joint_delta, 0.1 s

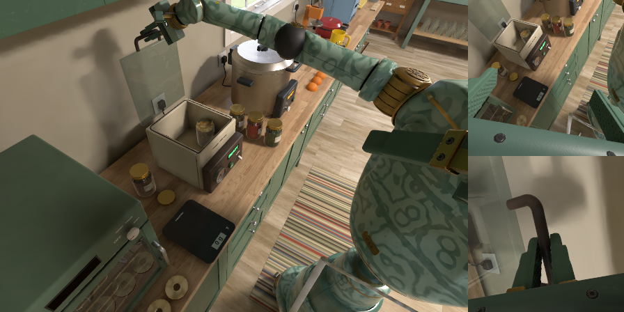R joints 102 54 -87 27 -111 48 -93, 637 -698 515, 76 -41 -50, 37 -36 86, 12. L joints 99 33 -40 98 -93 110 -76, 353 91 689, -4 -80 -60, -84 36 -42, 110. Torso joints 550. Camera 569 193 866, -18 -65 -74, -97 23 3

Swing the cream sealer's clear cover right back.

R499485509469513493473496 L500498498497499499498500
